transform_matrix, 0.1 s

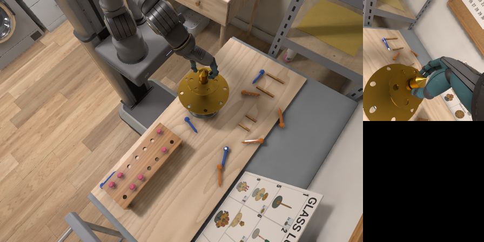R 469 -6 238, -1 -1 -100, 96 29 -2, 37, tips 13 14 105, 20 64 105, 6 65 105. Base. Camera 707 -325 804, -30 24 -92, 76 64 -8
matrix: -0.289 0.957 -0.015 0.469 0.957 0.289 -0.005 -0.006 -0.001 -0.016 -1.000 0.238; gripper: 0.037; thumb: 0.013 0.014 0.105; index: 0.020 0.064 0.105; middle: 0.006 0.065 0.105
base: 0.000 0.000 0.000

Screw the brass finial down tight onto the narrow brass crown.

matrix: -0.752 0.659 -0.007 0.470 0.659 0.752 -0.005 -0.005 0.002 -0.008 -1.000 0.238; gripper: 0.038; thumb: 0.012 0.014 0.105; middle: 0.005 0.065 0.105
